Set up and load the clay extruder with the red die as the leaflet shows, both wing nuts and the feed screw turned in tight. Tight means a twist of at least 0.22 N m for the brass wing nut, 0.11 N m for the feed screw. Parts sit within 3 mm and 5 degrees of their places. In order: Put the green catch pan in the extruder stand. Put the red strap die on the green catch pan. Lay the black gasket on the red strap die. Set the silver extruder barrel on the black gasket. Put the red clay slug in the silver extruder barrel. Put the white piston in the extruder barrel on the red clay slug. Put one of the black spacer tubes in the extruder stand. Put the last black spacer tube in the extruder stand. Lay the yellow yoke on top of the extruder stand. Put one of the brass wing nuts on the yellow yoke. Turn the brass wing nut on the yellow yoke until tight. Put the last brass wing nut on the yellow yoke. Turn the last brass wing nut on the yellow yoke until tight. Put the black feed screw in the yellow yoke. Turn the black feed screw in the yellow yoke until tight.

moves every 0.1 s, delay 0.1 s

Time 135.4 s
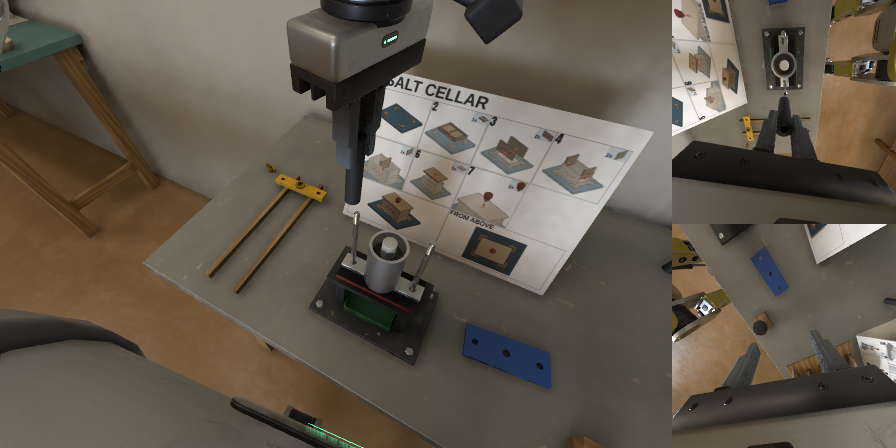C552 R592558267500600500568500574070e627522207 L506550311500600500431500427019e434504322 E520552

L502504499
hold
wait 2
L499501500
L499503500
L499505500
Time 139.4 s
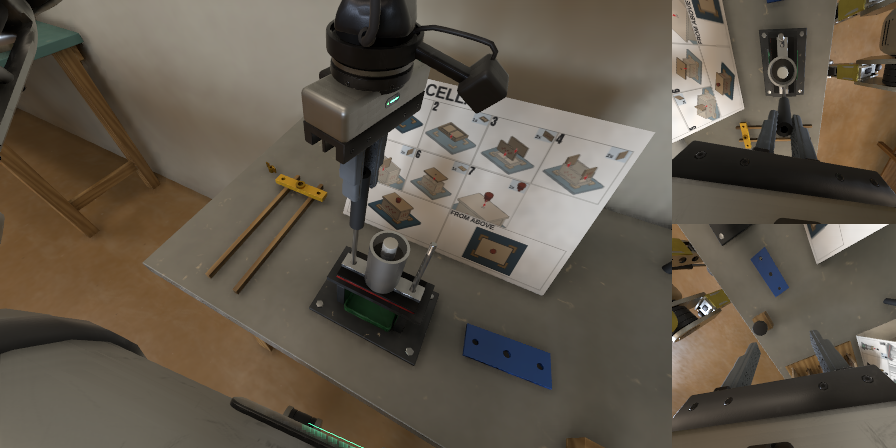C552 R592558267500600500568500574070e627522206 L507560310500600501431500427019e436508323 E520552

L500500501
L499500501
hold
hold
hold
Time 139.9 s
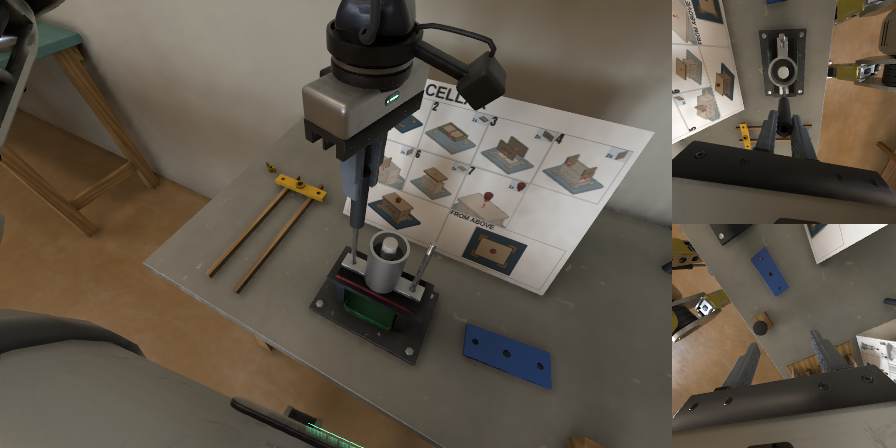C552 R592558267500600500568500574070e627522206 L507560310500600500431500427019e436509323 E520552

L500501500
L500503500
L500503500
L500502500
hold
hold
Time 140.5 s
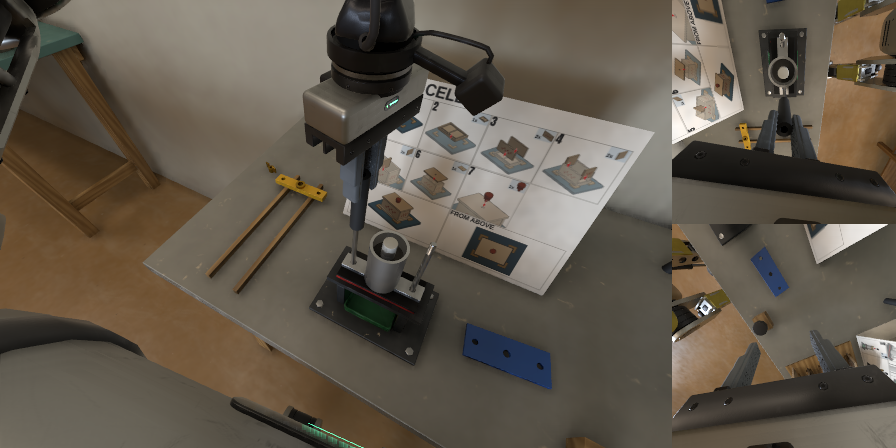C552 R592558267500600500568500574070e627522207 L507561310500600500431500427019e436509324 E520552

hold
L500510500500500500506
L500521500
L500526500
L500526500
L500526500
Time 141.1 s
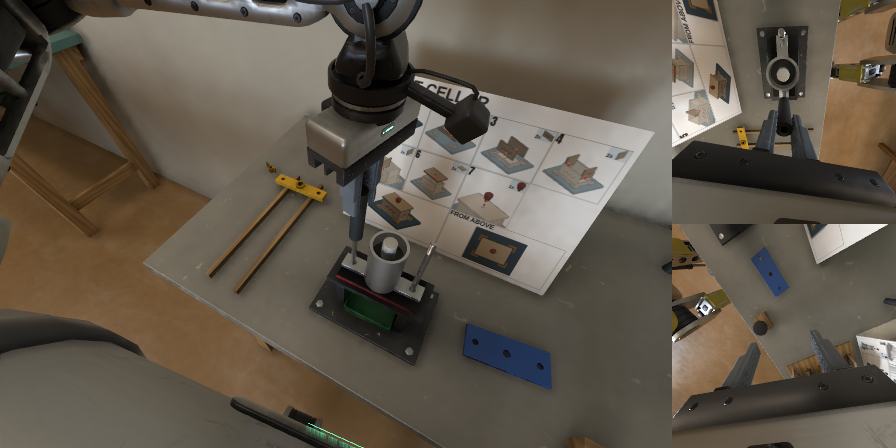C552 R592558267500600500568500574070e627522206 L507568310500600500431500427020e436513325 E520552

L500525500
L500524500
L500522500e502506501
L500517500e500506501
L500512500e500507501
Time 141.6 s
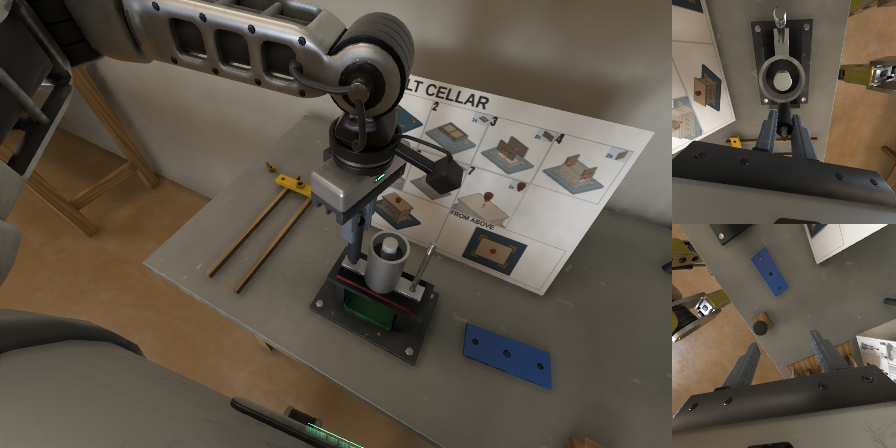C552 R592558267500600500568500574070e627522206 L507582310500600500431500427020e437519326 E520552

L500506500e501502500
L500502500500500500514
L500501500500500500510
hold
hold
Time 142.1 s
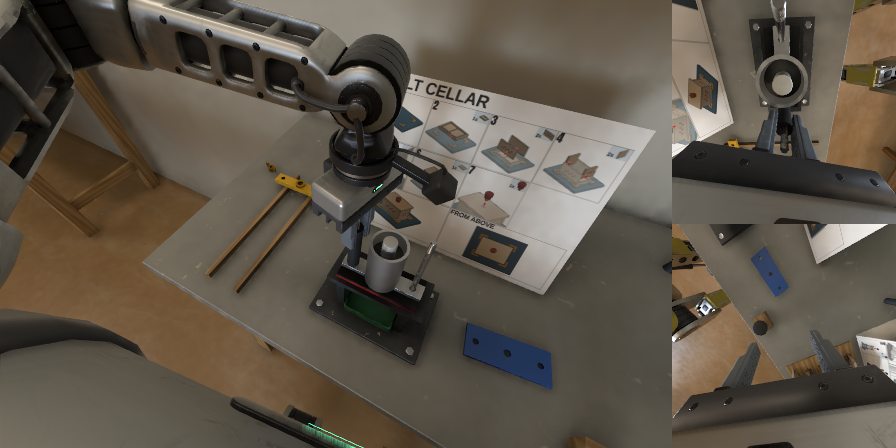C552 R592557267500600500568500574070e627522207 L507585310500600500431500427020e437520326 E520552

hold
hold
hold
hold
R510494507499497499500 L500484500
R521489515499494499497 L500467501
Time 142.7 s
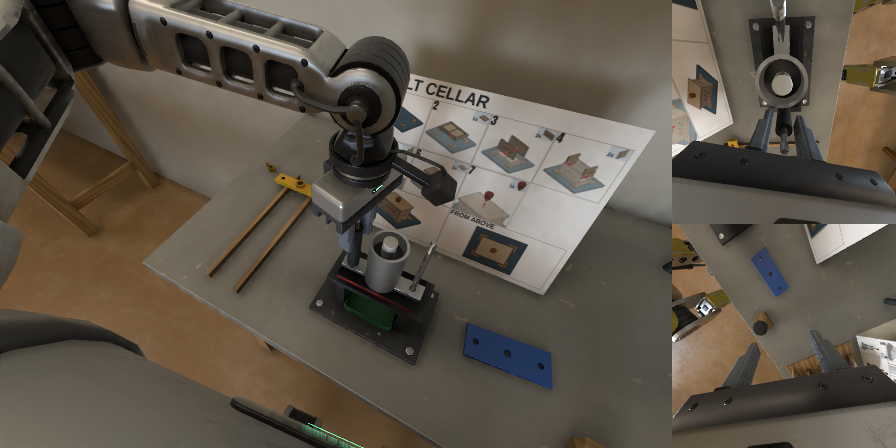C552 R592557267500600500568500574070e627522207 L507585310500600500431500427030e437520326 E520552

R530495522498490498500 L499456502
R537506527497487496497 L495452505
R540513529497485495500 L485457516
R540516529498485494497e500498517 L476467527
R539518528498485494500 L469476534
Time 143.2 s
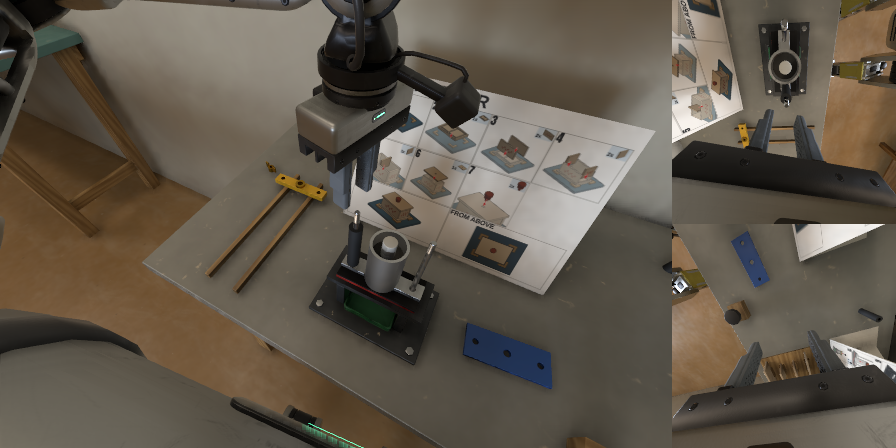C552 R609557280505600496551501586064e627521215 L503563314500600500431500427030e432511323 E520552

R539519528499484495497 L466483537
R539520528499484495500 L466488539
R539521529499485494497 L465490540e476502490
R538522529499485494500 L464494540e478502490
R537522528500484494497 L464497539
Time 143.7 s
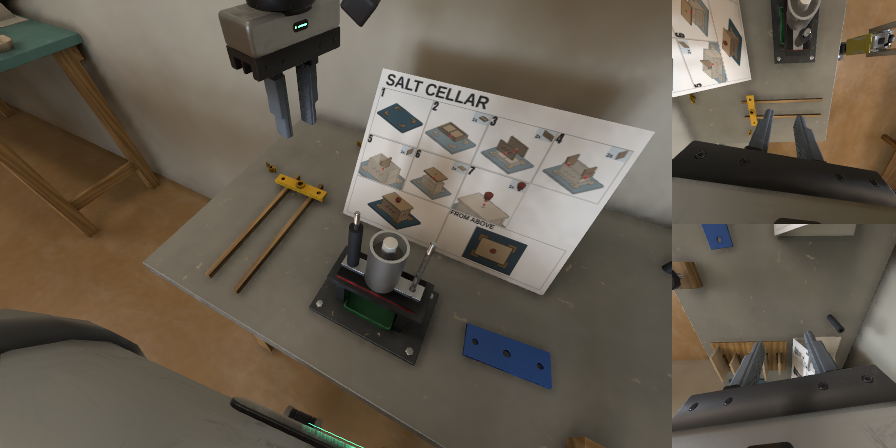C552 R631568295515599496525501597055e627522226 L485554334501600500431500427030e416512318 E520552

R537523528500484494500 L465503539
R537525528500484494497 L467509537
R536526528501484494500 L475517528
R535527527501484494497 L484520518
R534529526502485494500 L493513509
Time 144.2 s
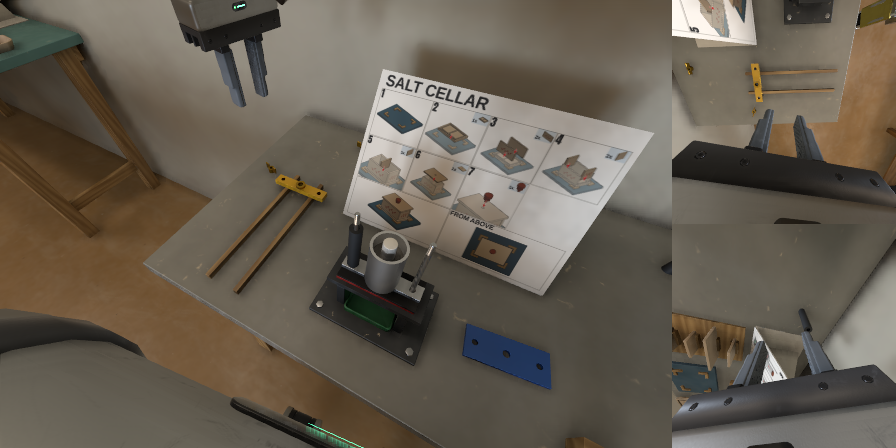C552 R651582310525597501495501600049e624526239 L467557354500600499431500427030e408516314 E520552

R531531524502486494500
R523530518501488495500
R514526512501492497500 L500500499
R507515506502496498500
R502505502
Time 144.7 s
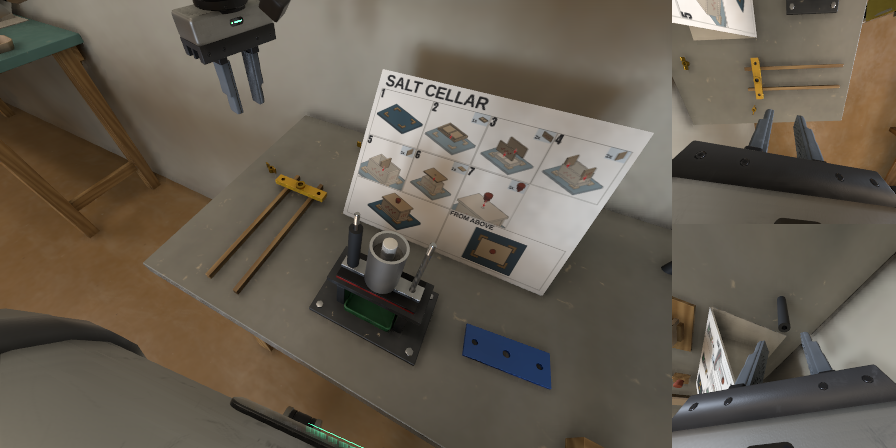C552 R665597321532594509472501596046e618534252 L465560356500600500431500427030e407518314 E520552

hold
hold
hold
R500509500
R499518500
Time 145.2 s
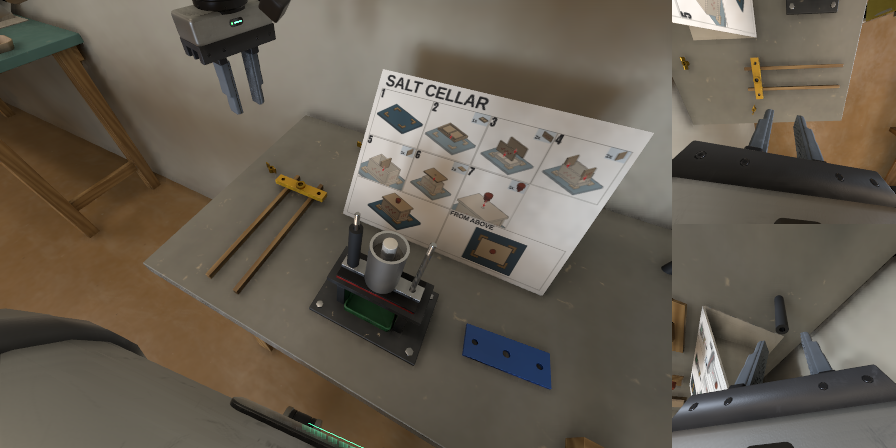C552 R666599322533594510471500596046e618535251 L465560356500600500431500427030e407518314 E520552

R499520501
R500518500
R499518500
R500516500
R500510500
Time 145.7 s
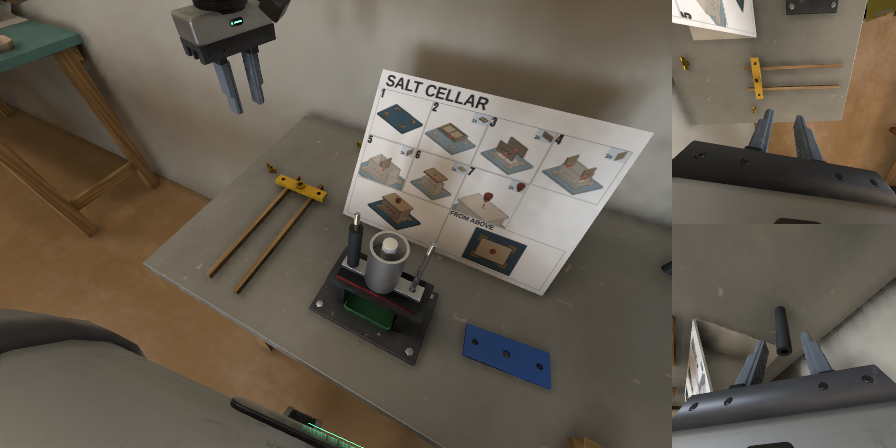C552 R665610322533594510471500596046e616540253 L465560356500600500431500427030e407518314 E520552

hold
hold
R500500500499500500460
R500500500499500500460
R500500500500500500468
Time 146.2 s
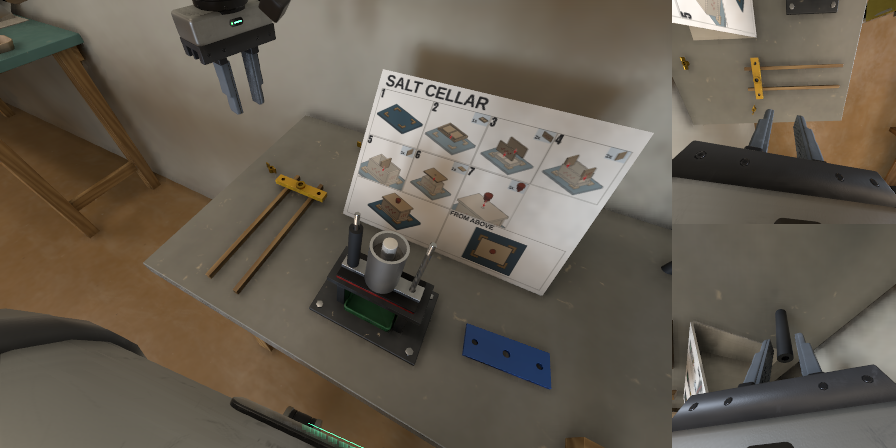C552 R665611322533594510471500596019e615541254 L465560356500600500431500427030e407518314 E520552

hold
hold
hold
R495485500
R487470498500502500500
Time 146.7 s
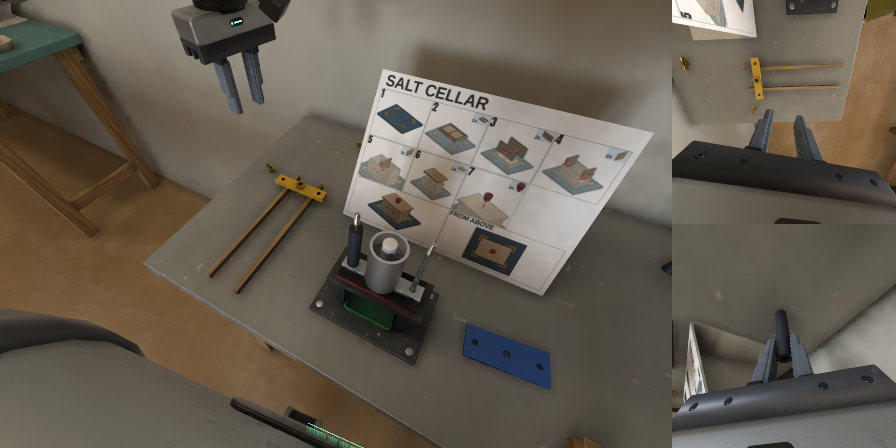C552 R665611321533594510471500596019e615541254 L465560356500600500431500427030e407518314 E520552

R475465496500505500500
R463467494500507500500
R457470493500508500500
R455472492500508501500
R453474492499508501500
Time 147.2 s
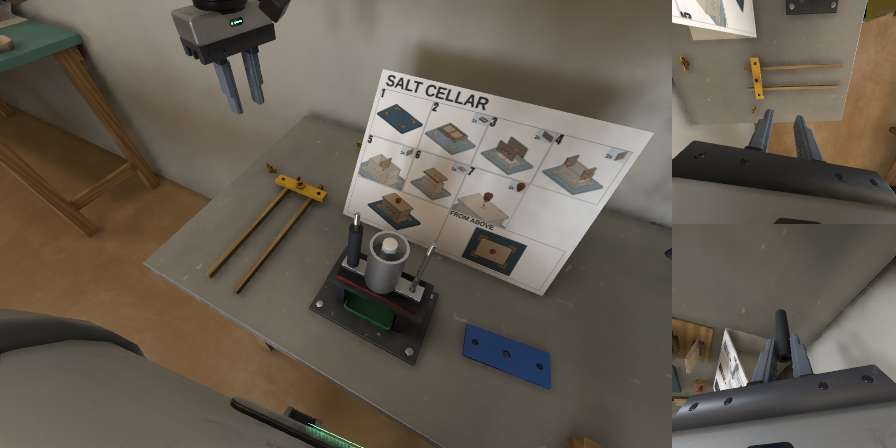C552 R648593319534594507482500598019e621531245 L465560356500600500431500427030e407518314 E520552

R452475492499509501500
R452476492500509500500e499486501
R452477492500508500500
R451477492499508501500
R450478493499509501500
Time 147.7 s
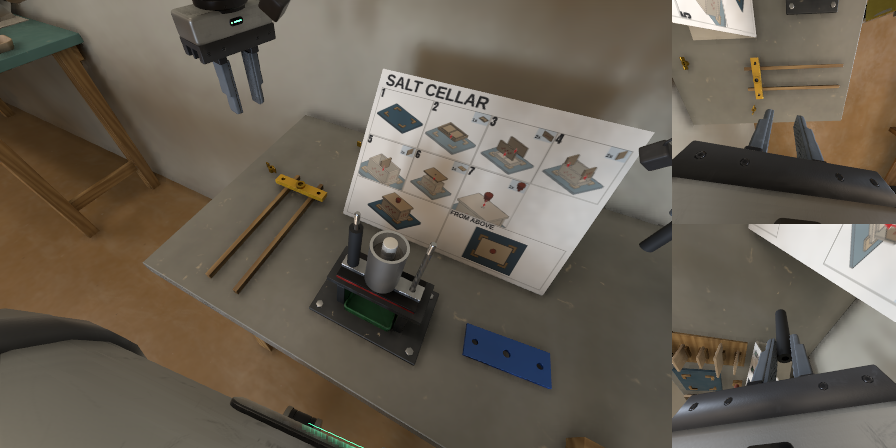C552 R621579314535594502497499600019e622524243 L465560356500600500431500427030e407518314 E520552

R450479493499509501500
R450478493500508500500
R450479492500508500500e487480519
R449479492499508501500e483468519
R449480492499509501500e479462519
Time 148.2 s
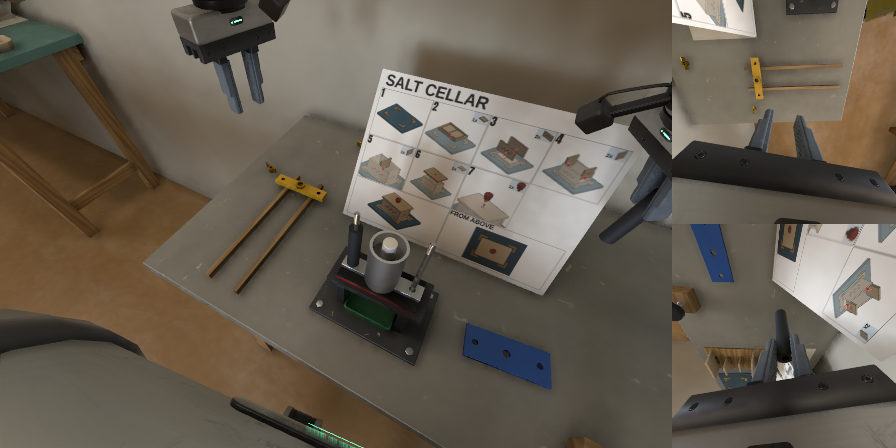C552 R594567309535594496513500599019e617517251 L465560356500600500431500427030e407517314 E520552

R450480492500509501500e475462518
R450481492500508501500e472465517
R450482492500508500500e470470517
R449482492500508500500e469477519
R449483492500508501500e469482518
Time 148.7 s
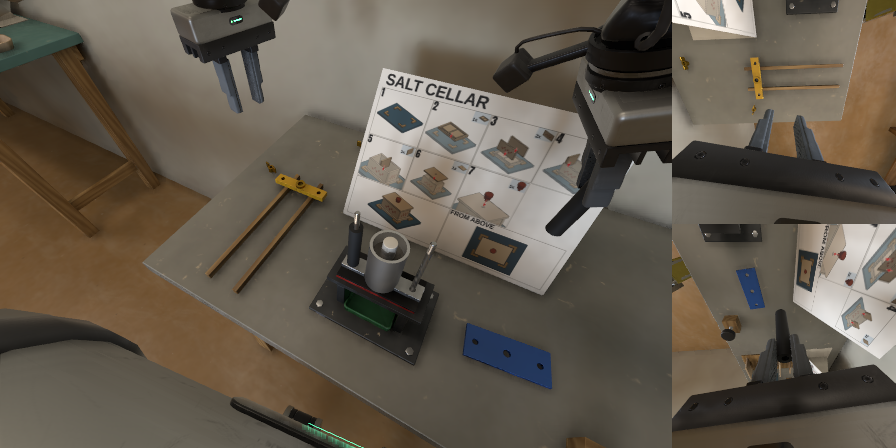C552 R566556305534594490529499596019e603498261 L465560356500600500431500427030e408517314 E520552

R449484492500508501500e464477515
R448485492500508500500e461478513
R448489492500509500500e462486514
R451494492499508501500e465492514
R463505494500505501500
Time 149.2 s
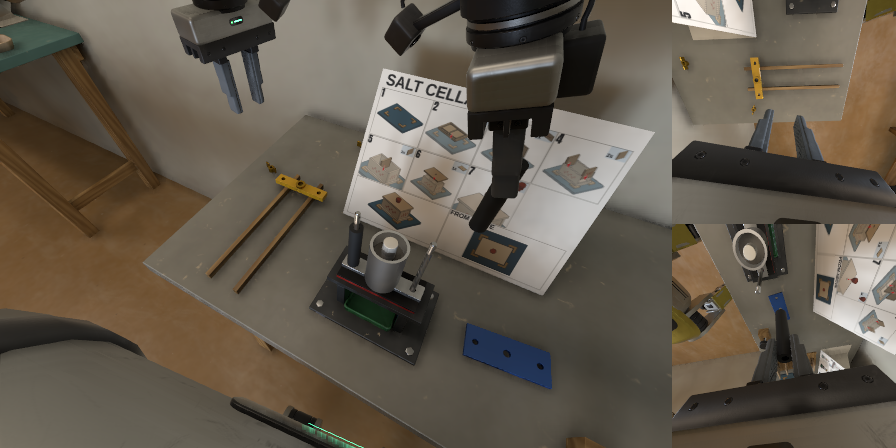C552 R538549300531594485544500590019e583487270 L465560356500600500431500427030e408518314 E520552

R477514496500503500500
R490512498
R497504500
hold
hold
hold
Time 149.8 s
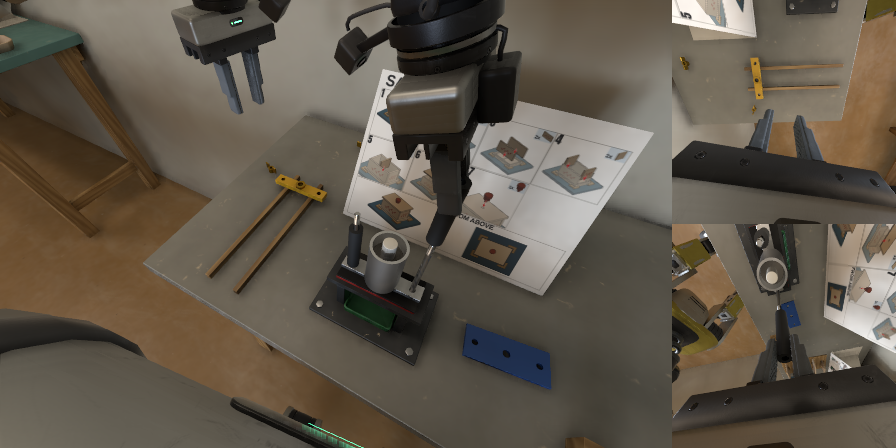C552 R529553299531594483548500588019e574488274 L465560356500600500431500427030e407518314 E520552

R500501500
R501503499
R501505499
R500506500
R500505500
R500505500
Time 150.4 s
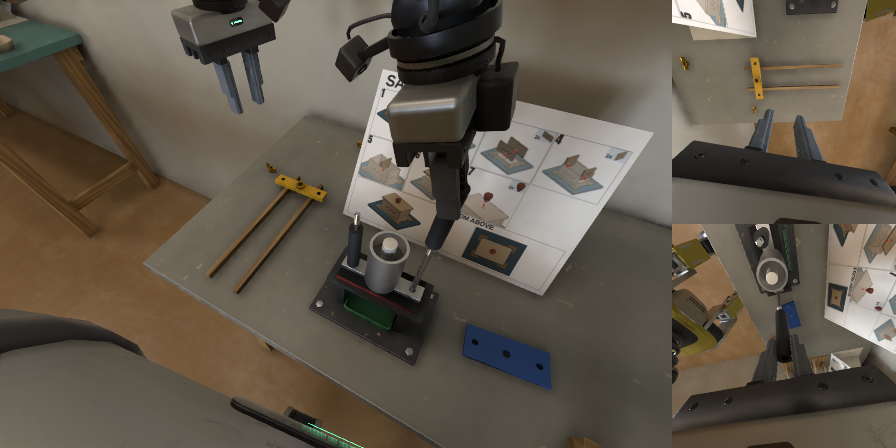C552 R529554298530594483548500588019e575489275 L465560356500600500431500427030e407518314 E520552

R500506500
R500506500
R500505500
R500505500
R500505500
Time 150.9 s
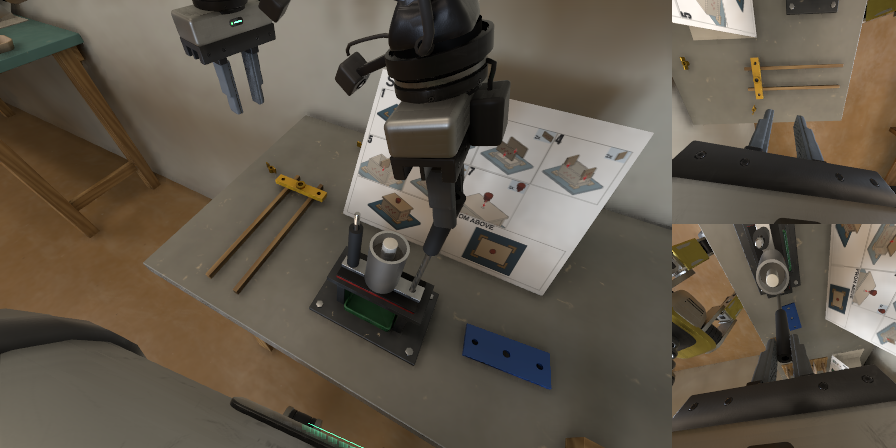C552 R529557298531594483547500588019e575490275 L465560356500600500431500427030e407518314 E520552

R500505500
R500505500
R500505500
R500506500
R500500500
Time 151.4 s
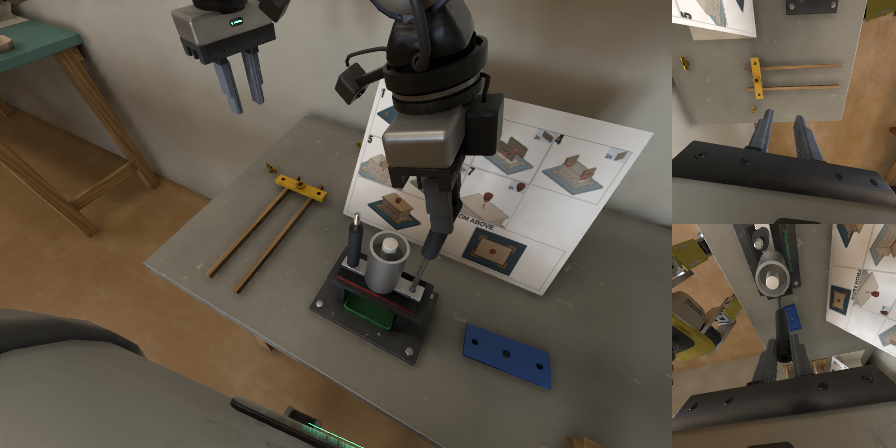C552 R529559298531594483548500588019e575491276 L465560356500600500431500427030e407518314 E520552

hold
hold
hold
hold
hold
R502501499
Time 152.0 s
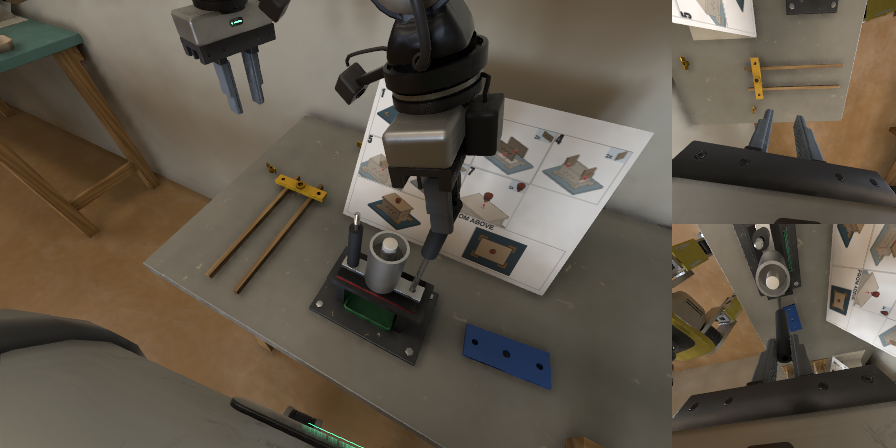C552 R529559298531594483547500588019e575491276 L465560356500600500431500427030e407518314 E520552

R503501499
R502501501
R502501503
R500500504
R498500504
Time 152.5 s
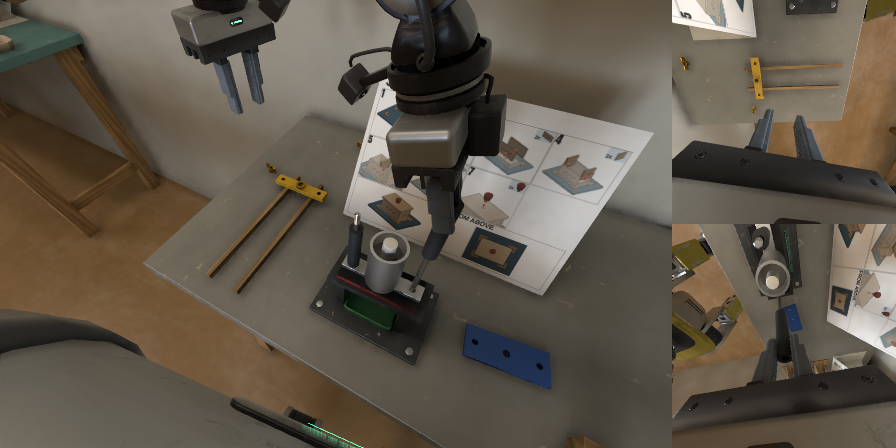C552 R529560298530594482547501588019e576492276 L465560356500600500431500427030e408518314 E520552

R497500503
R496500501
R497500499
R498500498
R500499497
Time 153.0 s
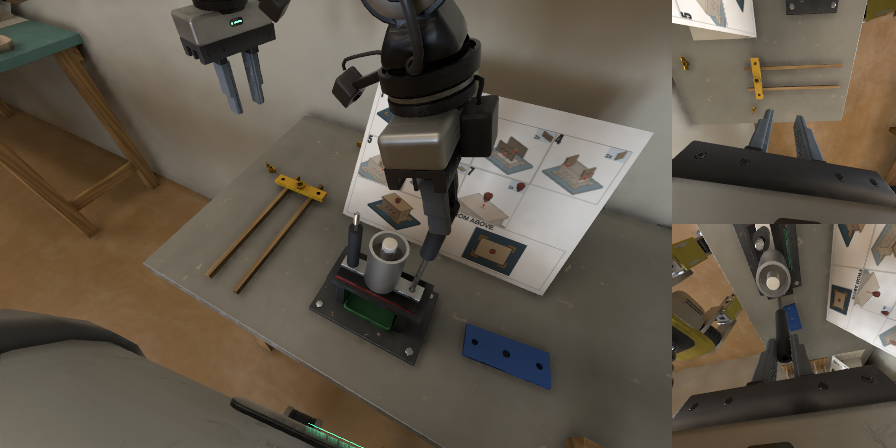C552 R528560298532593483548500588019e574491276 L465560356500600500431500427030e407518314 E520552

R501499497
R502500499
R503500501
R501500501
R499500502
